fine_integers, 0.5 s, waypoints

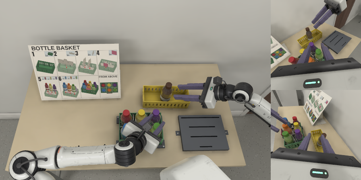R 556 -145 1007, 45 69 -57, 84 -55 0, 46. L 434 -17 1006, 58 -56 -59, -69 -72 0, 46. Base. Camera 112 141 1812, 51 -10 -85, -15 -99 3
55563,-14539,100714,-21581,-11628,-11229,4637,43388,-1685,100591,23473,-9434,12000,4622,0,0,0

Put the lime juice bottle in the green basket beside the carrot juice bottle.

55562,-14520,100715,-21591,-11629,-11224,4637,44356,8760,112965,20671,-12670,10656,4621,-1,0,0
